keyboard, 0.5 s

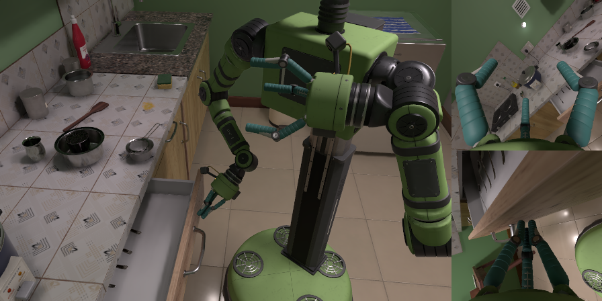R -80 882 776, -64 64 -43, -11 48 87, 8. L 45 274 495, -93 7 37, 37 30 88, 102. Camera 924, 0 62 78, 100 0 0

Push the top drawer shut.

R> a97 f13 w8 i1 e19 j8
